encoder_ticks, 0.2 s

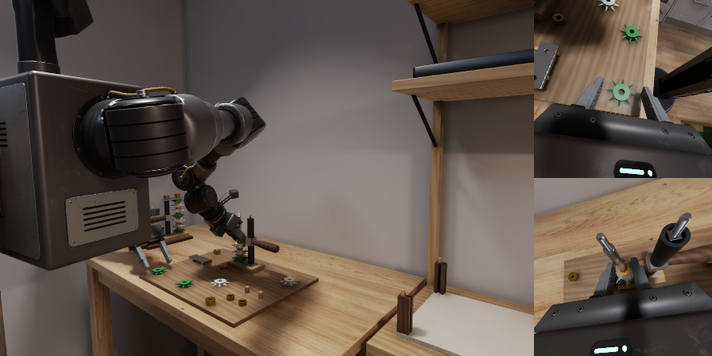R joints 98 -13 -126 89 -71 -33 27, 605 -10 106, 70 -12 -71, -17 -98 0, 29. L joints 80 51 -113 109 -31 17 -134, 427 177 48, -12 -70 -71, -98 17 0, 67. Torso joints 802. Base. Camera -258 -667 418, 84 53 -11, 53 -84 -2
3168,1902,611,3065,1244,1675,2352,29,2955,2625,768,3285,1697,2238,522,67,802,0,0,2048

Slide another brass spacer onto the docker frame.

3168,1902,610,3065,1243,1676,2351,34,2955,2625,768,3285,1697,2238,521,67,802,0,0,2048
